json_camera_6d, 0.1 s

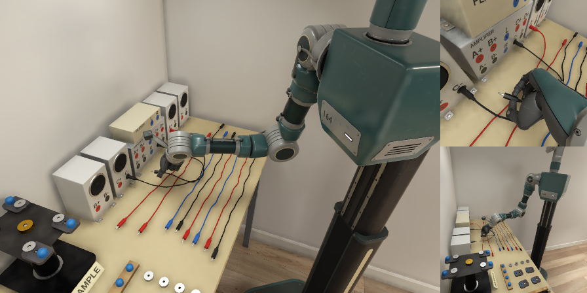R -215 100 1063, -45 79 41, 8 -42 90, 1, tips 18 34 106, 19 56 108, 6 45 62, -10 42 56, -22 42 51. Base. Camera 776, 4 -80 -60
{"arm": {"position": [-0.215, 0.100, 1.063], "rotation": [-0.888, -0.440, -0.132, 0.075, -0.424, 0.903], "gripper": 0.001, "thumb": [0.018, 0.034, 0.106], "index": [0.019, 0.056, 0.108], "middle": [0.006, 0.045, 0.062], "ring": [-0.010, 0.042, 0.056], "little": [-0.022, 0.042, 0.051]}, "base": [0.000, 0.000, 0.000]}

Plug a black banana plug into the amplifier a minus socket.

{"arm": {"position": [-0.235, 0.094, 1.083], "rotation": [-0.847, -0.531, -0.006, 0.234, -0.384, 0.893], "gripper": 0.000, "thumb": [0.018, 0.043, 0.102], "index": [0.020, 0.047, 0.103], "middle": [0.006, 0.045, 0.062], "ring": [-0.010, 0.042, 0.056], "little": [-0.021, 0.041, 0.051]}, "base": [0.000, 0.000, 0.000]}
